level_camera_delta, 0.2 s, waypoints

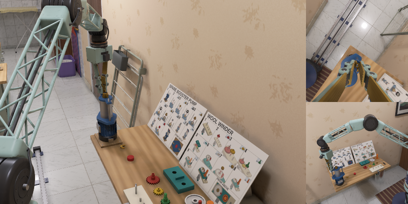R -280 622 1605, 1 100 -1, 63 0 78, 17. Base. Camera 913, 0 40 92, 100 0 0

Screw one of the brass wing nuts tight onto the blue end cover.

R500500500501541500494 B500500500
